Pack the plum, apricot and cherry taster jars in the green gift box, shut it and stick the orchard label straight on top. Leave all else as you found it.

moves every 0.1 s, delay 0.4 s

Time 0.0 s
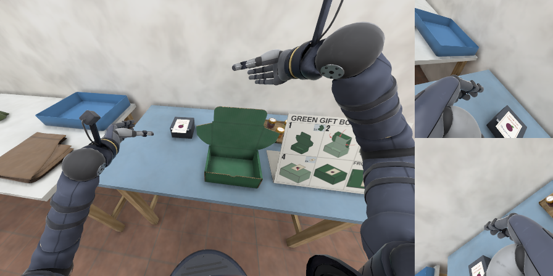C544 R527533355418532547555526579096t515488623i521606624m504606625r487607622l472604602e610566302 L438583347556540573581494442096t515512623i521394624m504394625r487393622l472396602e401622250 E492544

hold
R500498500 L500498500
R500492500e500492500 L500492500e500492500
R500484500e500484499 L500485500e500484499
R500478499e500479500 L500478499e500479500
R500474499e498477502 L500474499e500477504
R500474500e498476502 L500474500e500477504
R500477500e500478501 L500477500e500478502
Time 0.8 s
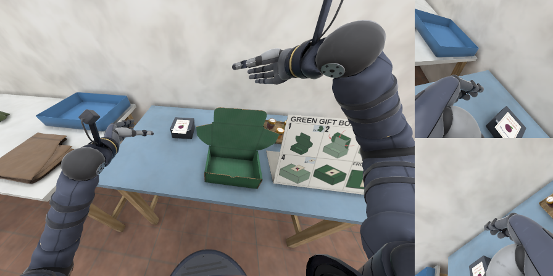C544 R527533355418532547555527579096t515488623i521606624m504606625r487607622l472604602e610567302 L438583347556540573581494442096t515512623i521394624m504394625r487393622l472396602e401622250 E492544

R500480500e500480500 L500479500e500480500
R500481500e501480499 L500481500e500480499
R500481500e501480499 L500481500e500480499
R500480500e500480500 L500480500e500480499
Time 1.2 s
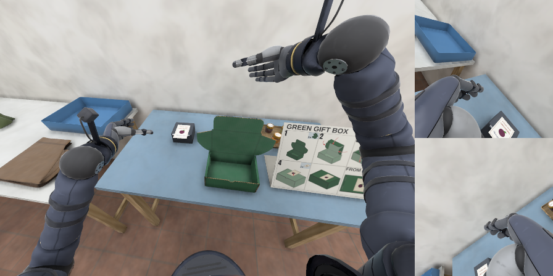C544 R527532355418532547555526579096t515488623i521606624m504606625r487607622l472604602e609567303 L438581347556540573581494442096t515512623i521394624m504394625r487393622l472396602e401622252 E492544

R500480500e500480500 L500480500e500480499
R500483500e501482499 L500483500e500481497
R500489499e502487497 L500489500e500485495
R500496499
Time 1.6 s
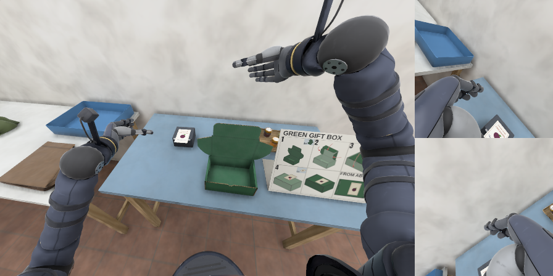C544 R527532355418532547555526579096t515488623i521606624m504606625r487607622l472604602e609565303 L438581347556540573581494442096t515512623i521394624m504394625r487393622l472396602e401621252 E492544

hold
L500500500
hold
hold
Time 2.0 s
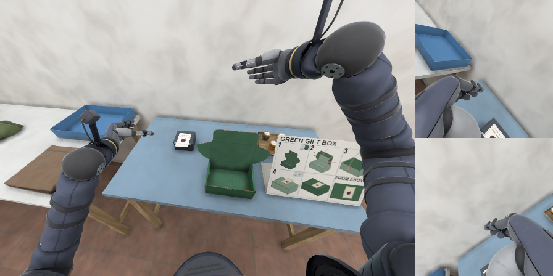C544 R527533355418532547555527579096t515488623i521606624m504606625r487607622l472604602e610566302 L438583347556540573581494442096t515512623i521394624m504394625r487393622l472396602e401621251 E492544

hold
Li499500500m500513500r500505501
Li496500500m500539491r500528499l501515506
Li495500500m501556468r501560478l505546502
Li496500500m502545454r502558452l507563477
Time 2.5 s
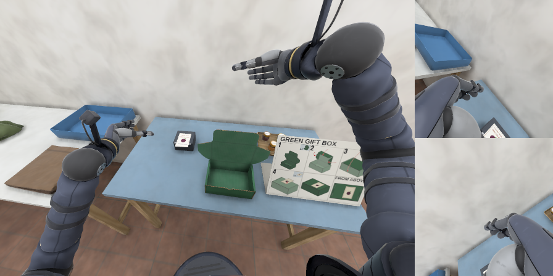C544 R527534355418532547555527579096t515488623i521606624m504606625r487607622l472604602e610567302 L438583347556540573581494442096t515512623i521394624m504394625r487393622l472396602e401621250 E492544

Lm502521461r504532448l506546454
Lm501505480r502507468l503516460
Ll501501482
Lr500500498l500498495
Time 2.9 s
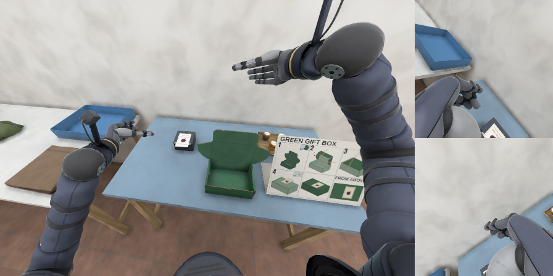C544 R527534355418532547555526579096t515488623i521606624m504606625r487607622l472604602e610567302 L438583347556540573581494442088t515512623i519395624m504423621r487413622l473406607e401621250 E492544

Lr500500499l500499497
Ri498500500m500487500r500495501 Ll500499497
Ri496500500m500461491r500472499l501485506
Ri495500500m501444468r501440477l505454502 Ll501501499
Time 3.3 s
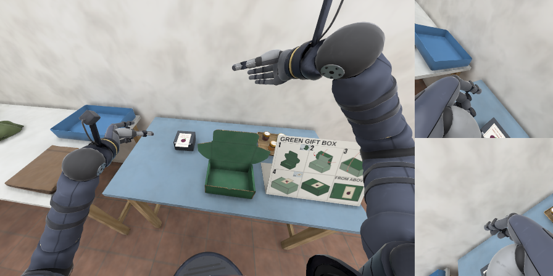C544 R527533355418532547555526579096t515488623i521606624m504606625r487607622l472604602e610567302 L438583347556540573581494442072t515512623i516395624m506456575r490460567l478461564e401621250 E492544

Rm502455454r502442452l507437477
Ri498500500m502478461r505468448l506454454
Rm501495480r502494469l504483458
Rr500500490l501500481
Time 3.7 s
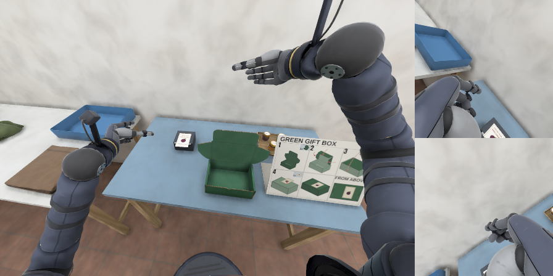C544 R527533355418532547555526579088t515488623i518605624m504577621r487586622l473594607e610567302 L438583347556540573581494442072t515512623i516395624m506456575r490460566l478460560e401621250 E492544

Rr500500498l500502495
R499502500t500506501i500494501r500500499l501501497
R497508498500498499500t500512501i500489501r500500499
R495517496499495498500t500513501i500487501
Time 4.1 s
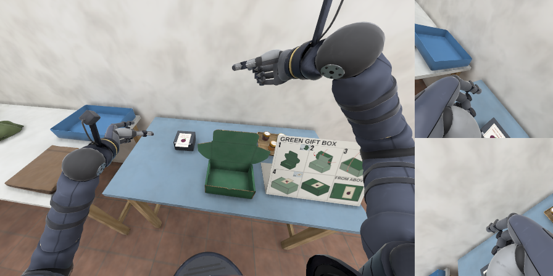C544 R527533355418532547555527579072t515488623i516605624m506544576r490540569l478537566e610566302 L438583347556540573581494442072t515512623i516395624m506456575r490460566l479461560e401621250 E492544

R492528493498492497500t500510501i500491501
R488537491498490496500t500510501i500489501m500500499r500500499
R484542490498489496500t500501500i500498500
R483543490498488495500t500502499i500499499
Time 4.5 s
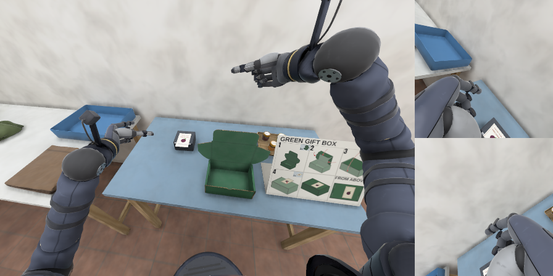C544 R526536354417533545554526580058t515497624i515596625m506544575r490540567l479539560e610567302 L438583347556540573581494442072t515512623i516395624m506456575r490460566l479461560e401621250 E492544

R482544490499488494500t500509500i500492500e506515488
R481544490499489494500t499500500i499500500e503514491
R481543490499489494500t500499500
R483543491499490494500
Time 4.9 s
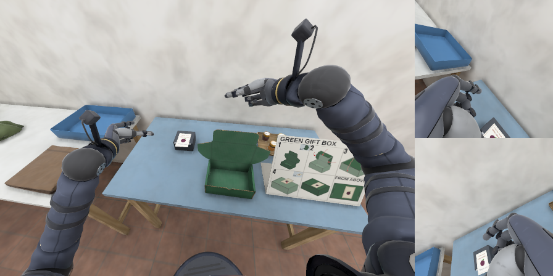C544 R521550351414538533545526586044t515506625i515586626m506544574r490540566l479539559e613575297 L438583347556540573581494442072t515512623i516395624m506456575r490460566l479461560e401621250 E492544

R485544490499491494500i500501500
R487545489500491494500
R491546488501492493500
R496547489502494493500e504512486
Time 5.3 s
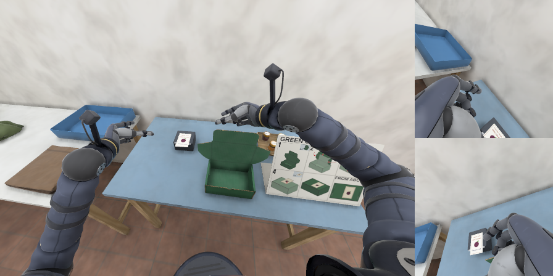C544 R512570346413546518531524592043t515507625i515586626m506544574r490540566l479539559e614581293 L438583347556540573581494442072t515512623i516395624m506456575r490460566l479461560e401621250 E492544

R500547490503495494500e507510483
R503547492503495495500e508510481
R506547494504496495500e507510481
R508547497505498495500e506511481
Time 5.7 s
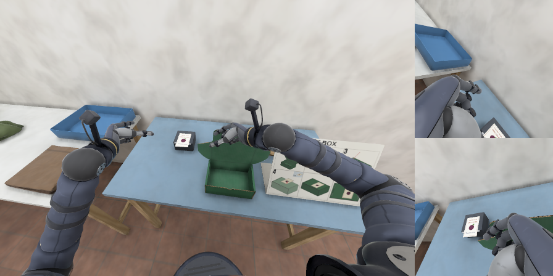C544 R507593340417556505520521596044t515506625i515587626m506544574r490540566l479539559e613589289 L438583347556540573581494442072t515512623i516395624m506456575r490460566l479461560e401621250 E492544

R508547500506498496500e504512481
R508547503506498496500e501512483
R509545505506499496500e499513485
R508538506506500497500e497513487
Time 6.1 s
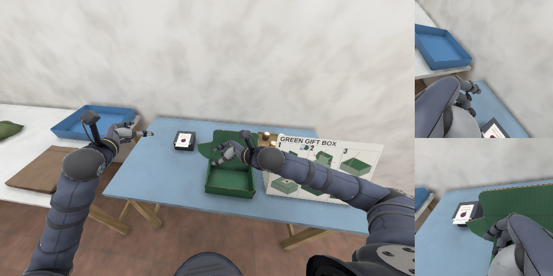C544 R509614337422562503515514598044t515506625i515587626m506544574r490540566l479539559e616593281 L438583347556540573581494442072t515512623i516395624m506456575r490460566l479461560e401621250 E492544

R505527504505500498500
R502516503
R501507501501500499500
hold
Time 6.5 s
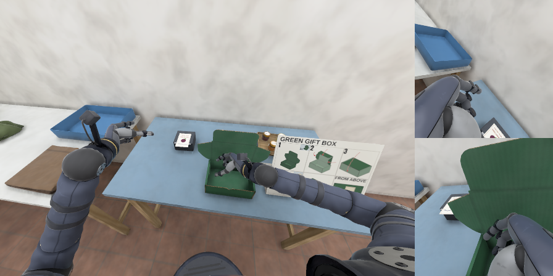C544 R512634338425566507513504599044t515506625i515587626m506544574r490540566l479539559e617598274 L438583347556540573581494442072t515512623i516395624m506456575r490460566l479461560e401621250 E492544

hold
R499503500
R497507501
R494514501
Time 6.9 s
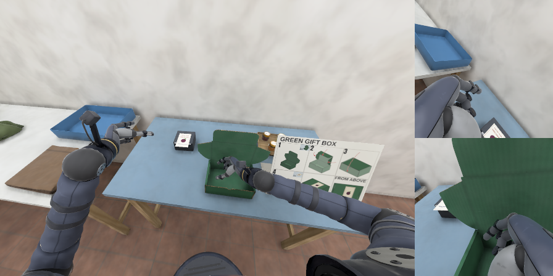C544 R513640340426567510513500599044t515506625i515587626m506544574r490540566l479539559e616602271 L438583347556540573581494442072t515512623i516395624m506456575r490460566l479461560e401622250 E492544

R492520501
R491522500
R490521501
R487518502
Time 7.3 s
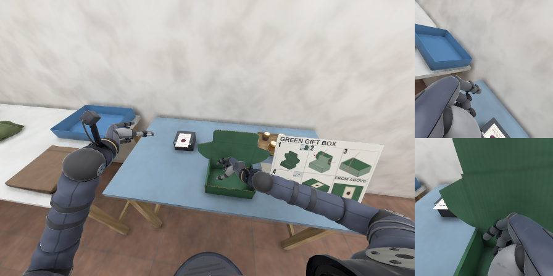C544 R513642340426567510513500599044t515506625i515587626m506544574r490540566l479539559e615603271 L438583347556540573581494442072t515512623i516395624m506456575r490460566l479461560e401622250 E492544

R483513502
R478508502e482513507
R473504503500499500500
R468501503
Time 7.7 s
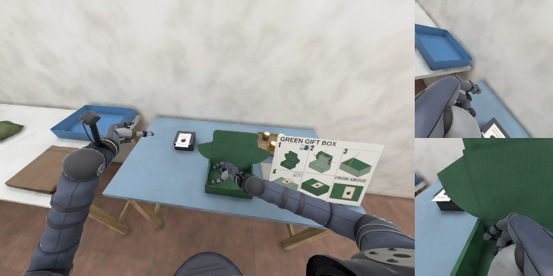C544 R508652340426567509513500599044t515506625i515587626m506544574r490540566l479539559e610609270 L438583347556540573581494442072t515512623i516395624m506456575r490460566l479461560e401622250 E492544

R465499503500499500500t500505500i501495500m500500499
R465500503500498500500t500510500i501490500m500500497r500500497l500500497
R465500504500498500500t500499500i500501500m500500501r500500501l500500501e472509514
R464500503500498500500r500500501l500500501e471507514
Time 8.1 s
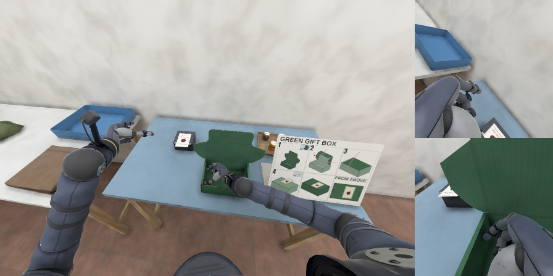C544 R498655341426567509512500599044t515506625i515587626m506544574r490540566l479539559e602615273 L438583347556540573581494442072t515512623i516395624m506456575r490460566l479461560e401621250 E492544

R464499503500498500500i500507500e470507512
R464500503e469506511
R464500503500498500500
R464499504
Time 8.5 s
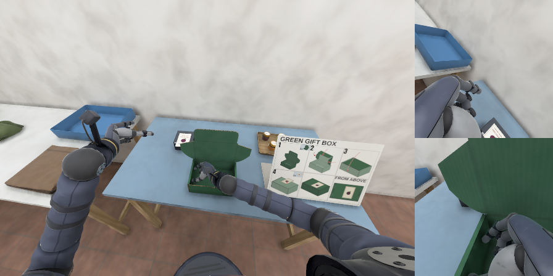C544 R484655343426567507510500600035t515512625i515581626m506544572r490540564l479539558e590620278 L438583347556540573581494442072t515512623i516395624m506456575r490460566l479461560e401621250 E492544

R465499504500498500500
R465500503
R464500503500498500500
R464500503e467497509
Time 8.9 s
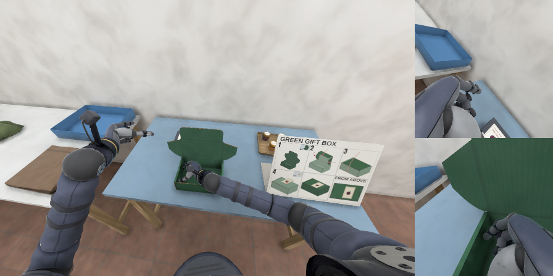C544 R466655344426567504506500600044t515506625i515588626m506544574r490540566l479539559e576623283 L438583347556540573581494442072t515512623i516395624m506456575r490460566l479461560e401621250 E492544

R465499503500499500500
R468499503500498500500
R471500503
R479500502
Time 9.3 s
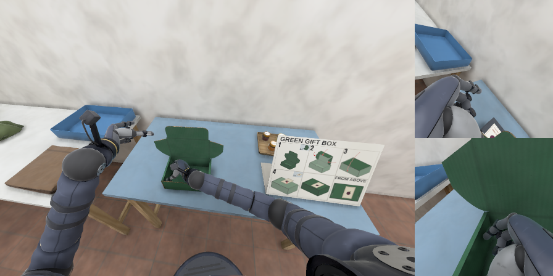C544 R450655346425567502503500600044t515506625i515588626m506544574r490540566l479539559e561624286 L438583347556540573581494442072t515512623i516395624m506456575r490460566l479461560e401622250 E492544

R488499501
R495499500
R499500500
hold
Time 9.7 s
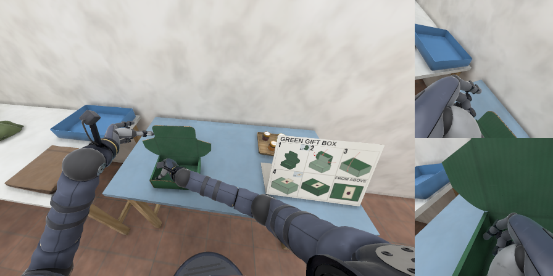C544 R437655347425567500501501600044t515506625i515588626m506544574r490540566l479539559e548622289 L438583347556540573581494442072t515512623i516395624m506456575r490460566l479461560e401621250 E492544

R500500500500499500500
hold
hold
R503497500501501500500
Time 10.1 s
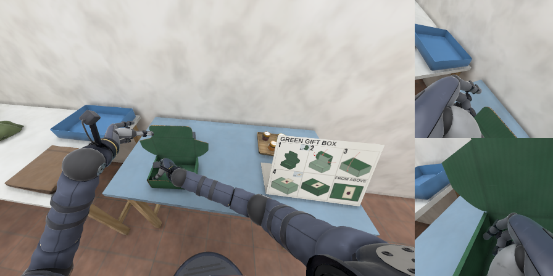C544 R435655347426567501501500600044t515506625i515588626m506544574r490540566l479539559e544621289 L438583347556540573581494442072t515512623i516395624m506456575r490460566l479461560e401621250 E492544

R506493500501502500500
R511486500500502500500e511499503
R516478500500503500500e516498505
R519469498501504500500e518499504
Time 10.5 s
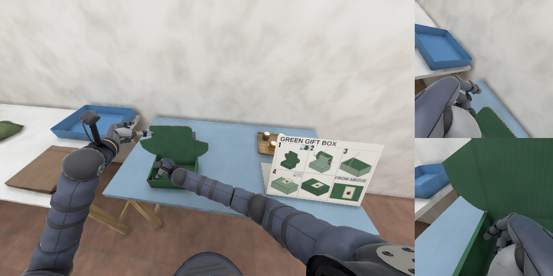C544 R435655347426567500501500600044t515506625i515588626m506544574r490540566l479539559e544621290 L438583347556540573581494442072t515512623i516395624m506456575r490460566l479461560e401621250 E492544

R521463496501505501500e518501501
R524461494502509502500e515505495
R526462491503513502500e512508489
R528462490503514502500e508507489
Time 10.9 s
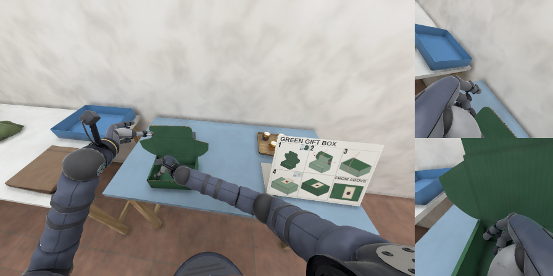C544 R440647347426567504505499600044t515506625i515588626m506544574r490540566l479539559e549621290 L438583347556540573581494442072t515512623i516395624m506456575r490460566l479461560e401621250 E492544

R530461491502514501500e506504493
R532461495500513500500e505500499
R532461498498510500500e504497504
R534462501497508500500e506494509
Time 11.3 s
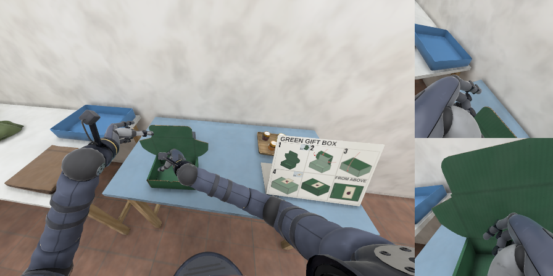C544 R451630344426564518520496598044t515506625i515588626m506544574r490540566l479539559e556623288 L438583347556540573581494441072t515512623i516395624m506456575r490460566l479461560e401621250 E492544

R536464503496506499500
R538466506496504499500
R540468508496502500500
R542472510497501501500e525489509
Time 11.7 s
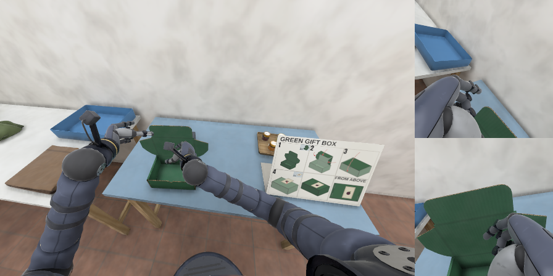C544 R465613343429564530536497593044t515506625i515588626m506544574r490540566l479539559e558623287 L438583347556540573581494442072t515512623i516395624m506456575r490460566l479461560e401621250 E492544

R544476512498500502500e531489506
R546480513500500503500e536491500
R547484513501499503500
R547489513502498503500
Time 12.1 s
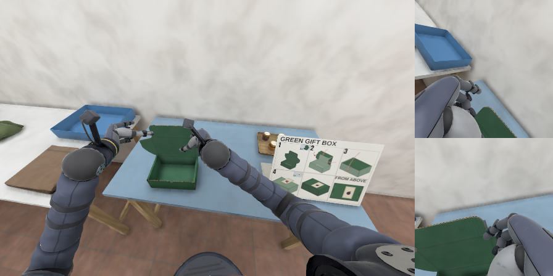C544 R482599346431566530541502591045t515506625i515588626m506544574r490540566l479539559e564620292 L438583347556540573581494442072t515512623i516395624m506456575r490460566l479461560e401621250 E492544

R547493514503498504500
R546496514504499504500
R544499513505499503500
R534500510504499502500e530493478
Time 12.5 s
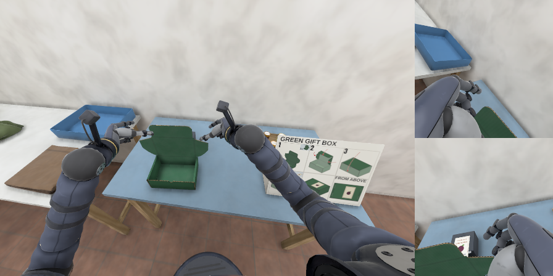C544 R500591351428563529541504591045t515506625i515588626m506544574r490540566l479539559e579615292 L438583347556540573581494442072t515512623i516395624m506456575r490460566l479461560e401621250 E492544

R521500507502500502500e520494486
R509501503e509498492
R502501501501500500500e502501497
hold
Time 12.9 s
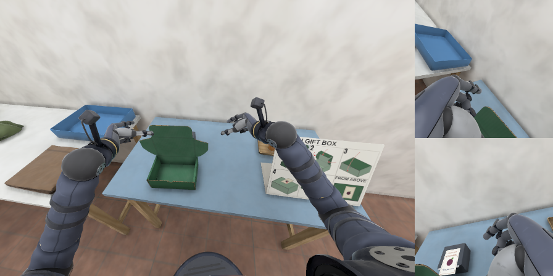C544 R522589357424558531538501592044t515506625i515588626m506544574r490540566l479539559e596614282 L438583347556540573581494441072t515512623i516395624m506456575r490460566l479461560e401621250 E492544

hold
hold
B500500496
B500500489
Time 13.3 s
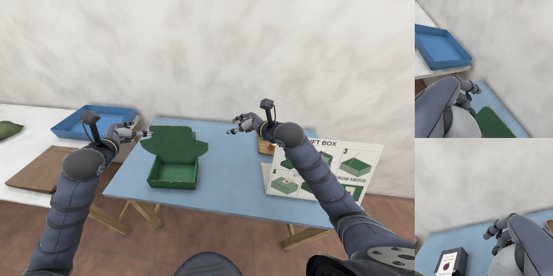C544 R526589358423556532538499593045t515506625i515588626m506544574r490540566l479539559e602612278 L438583347556540573581494442072t515512623i516395624m506456575r490460566l479461560e401621250 E492544

B500500480
B500500472
R502500500 L502500500 B500500465
B500500458
R501500499 B500500451
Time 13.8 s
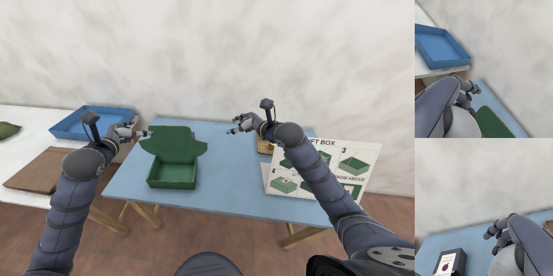C544 R526589359424556532538499592045t515506625i515588626m506544574r490540566l479539559e602612278 L438583347556540573581494442072t515512623i516395624m506456575r490460566l479461560e401621250 E492544

R501500499 B500500445
L501500500 B500500440
B500500434
B500500429
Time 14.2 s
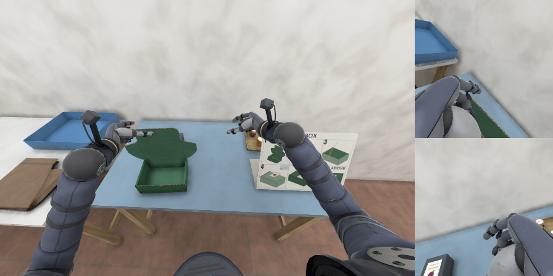C544 R526589358424556532538499592045t515506625i515588626m506544574r490540566l479539559e602612278 L438583347556540573581494442072t515512623i516395624m506456575r490460566l479461560e401622250 E492544

R501499500 B500500426
L501499500 B500500423
R501500500500501500500 B500500420
L500500500 B500500418
